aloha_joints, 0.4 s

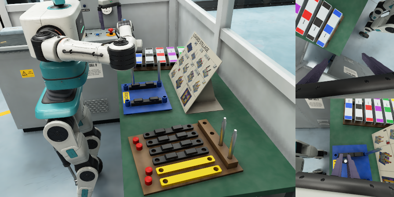R joints 91 32 -90 122 -94 63 11, 362 28 994, 8 45 -89, 99 -17 0, 15. L joints 93 106 -71 117 100 -110 -41, 260 500 1072, 0 0 -100, -81 -59 0, 128. Torso joints 399. Base. Camera 336 -1135 1539, 7 84 -55, 99 -11 -4
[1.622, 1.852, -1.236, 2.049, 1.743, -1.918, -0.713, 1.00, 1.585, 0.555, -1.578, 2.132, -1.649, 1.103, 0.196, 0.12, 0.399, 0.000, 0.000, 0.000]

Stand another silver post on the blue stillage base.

[1.622, 1.852, -1.236, 2.049, 1.743, -1.918, -0.713, 1.00, 1.578, 0.432, -1.596, 2.182, -1.753, 1.109, 0.390, 0.00, 0.399, 0.000, 0.000, 0.000]
